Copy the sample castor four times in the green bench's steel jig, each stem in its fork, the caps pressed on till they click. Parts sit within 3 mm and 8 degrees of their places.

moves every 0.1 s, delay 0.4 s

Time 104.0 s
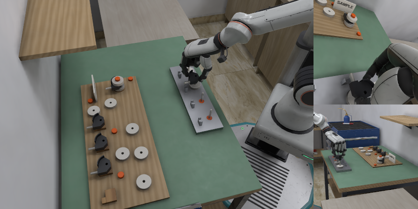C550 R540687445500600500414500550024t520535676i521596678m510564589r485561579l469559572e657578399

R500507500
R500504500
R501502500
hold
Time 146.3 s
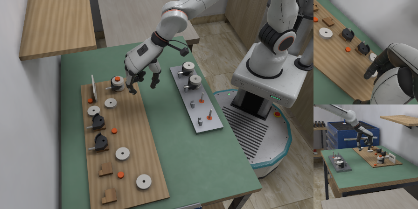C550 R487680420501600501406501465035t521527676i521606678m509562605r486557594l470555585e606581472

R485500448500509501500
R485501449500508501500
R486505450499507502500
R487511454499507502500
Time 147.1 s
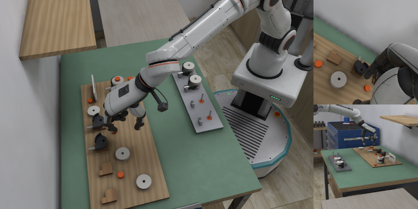C550 R472682375501600500400501492035t521527676i521606678m509562605r486557594l470555585e584599445

R500509500499500501500
hold
hold
hold
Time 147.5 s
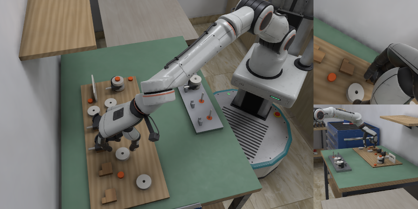C550 R469691362501600501400501499035t521527676i521606678m509562605r486557594l470555585e578612435

hold
hold
R501498501
R501498502
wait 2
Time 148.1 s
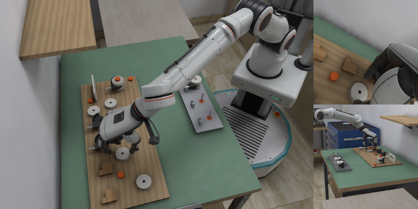C550 R468694362500600500400500499035t521527676i521606678m509562605r486557594l470555585e578612435

hold
R503502501
R504505501
R503508501
R501508501
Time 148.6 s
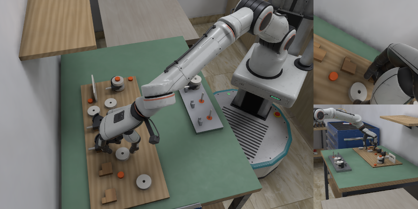C550 R468694363500600500400500499035t521527676i521606678m509562605r486557594l470555585e578612435

R501507501
R501505501
hold
hold
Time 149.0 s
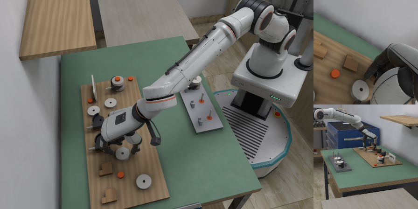C550 R469697363500600500400500499035t521527676i521606678m509562605r486557594l470555585e578611435

hold
R501500500t500504500i500496500
R501500499
Rt500504500i500496500
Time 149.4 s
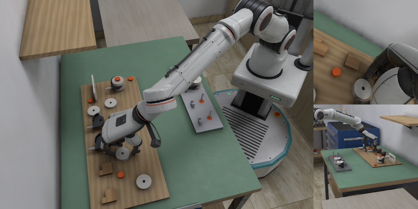C550 R469699363500600500400500499035t521527676i521606678m509562605r486557594l470555585e578612435

Rt500503500i500496500
Rt500503500i500496500
Rt500503500i500495500
Rt500503500i500495500
Rt500503500i500495500
Rt500502500r500500499
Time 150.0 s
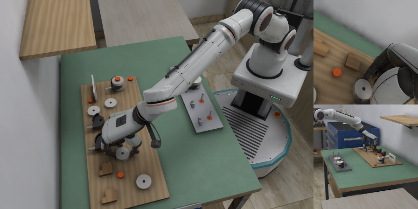C550 R469699362500600500400500499028t522532676i521602678m509562605r486557594l470555585e578612435

Rt500509498i501489497m500500496r500501496l501501497
Rt501516496i502482495m500499495r500500496l501501496
R500499501t501517496i502482496m500500495r500500496
R500492501t502518496m500500495r500500496l501501496
R501482501m500500495r500500496
R504470502m500500496r499501496l500501497
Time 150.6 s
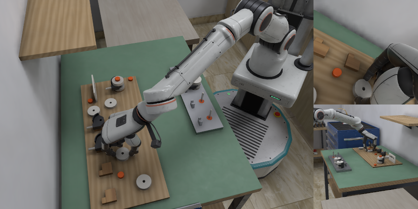C550 R469699362500600500400500499024t521535676i521598678m509562603r486557591l470556583e578612435

R510464505500501500500m500500496r499501496l500500497
R522465511m500500496r500501496l500501497
R534470516500501500500m500501496r500501496l500501497
R543481520500502500500
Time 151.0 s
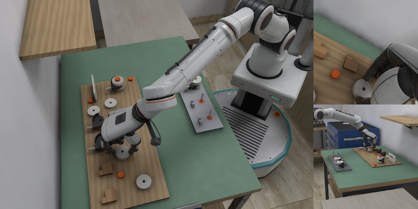C550 R470694362500600500400500499023t521535676i521598678m509561596r486557586l470557578e578611435

R547492523501502499500m500502498r499502498l500501498
R549498524501502499500
R548499524501502499500
R550499524501502499500m500500499r500502499
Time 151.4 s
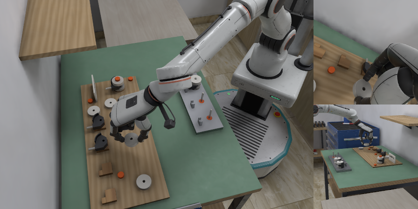C550 R481680367499600499400499501023t521535676i521598678m509562591r486558581l469559574e587600441

R550500524501503498500
R549500523
R548500523502502498500
R549499524502502499500
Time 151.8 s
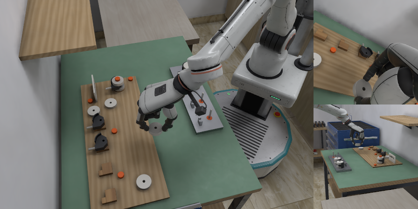C550 R502679377499600499400499504024t521535676i521598678m509564590r486560580l469559573e602587452

R549499524501502499500
R548500524501502498500
R546500523501502498500
R541501520
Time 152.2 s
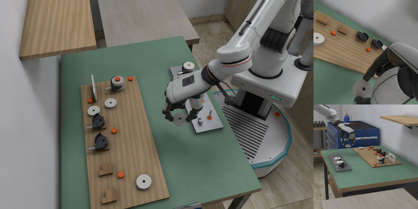C550 R523679386499600499400499507024t521535676i521598678m509564589r486561580l469559572e616580463

R534501517
R524503512
R516505508501501498500
R507504504
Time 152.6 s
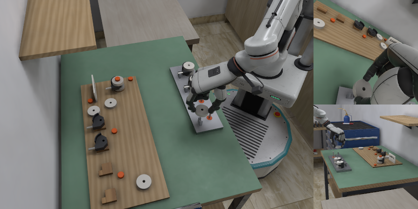C550 R544679396498600499401499510024t521535676i521598678m509564589r486561580l469559572e628576477

R502501501501500499500
hold
hold
hold
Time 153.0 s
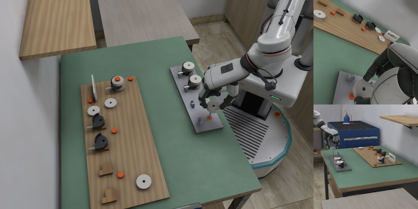C550 R553681400499600500401499511024t521535676i521598678m509564589r486561580l469559572e633576485

hold
R500501500
hold
hold
hold
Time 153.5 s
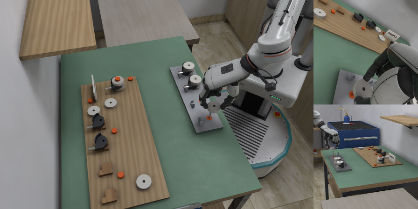C550 R554681400500600500401500511024t521535676i521598678m509564589r486561580l469559572e633576484

R498501502
R496503504
R497505503
R499505502
R499505502
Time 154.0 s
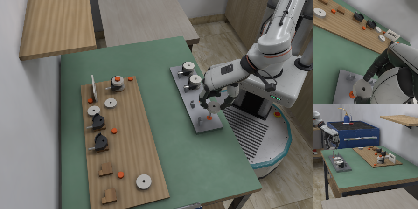C550 R554681400500600500401500511024t521535676i521598678m509564589r486561580l469559572e633576484

R498505502
R499505502
R500504501
hold
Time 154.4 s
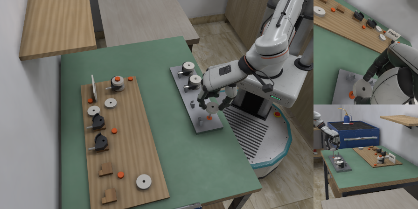C550 R553683401500600500401500511024t521535676i521598678m509564589r486561580l469559572e632576484

R500500500
hold
hold
R500506501
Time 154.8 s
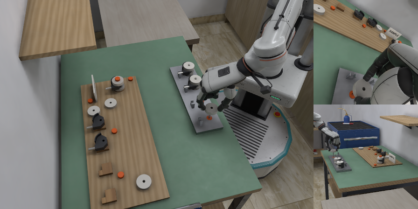C550 R552686402500600500401500511024t521535676i521598678m509564589r486561580l469559572e632576483

R500512501
R500517501
R500519500
R500518501
R501514501
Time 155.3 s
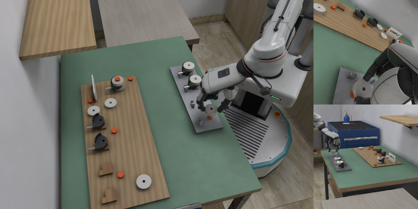C550 R552688401500600500401500511024t521535676i521598678m509564589r486561580l469559572e632576482

R501509501
R500505500
R500502501
R500501501
